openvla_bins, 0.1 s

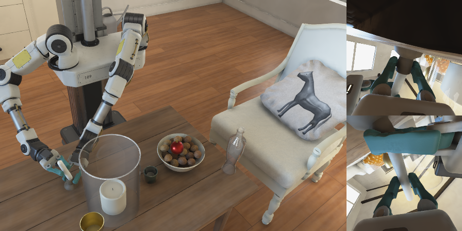R -421 206 1151, 83 41 -39, 56 -66 50, 17. L -414 255 1208, -25 85 -46, 97 22 -13, 28. Camera 1039, 8 -76 -64

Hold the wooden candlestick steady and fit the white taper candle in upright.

128 129 128 128 128 128 5 128 128 128 128 128 128 62
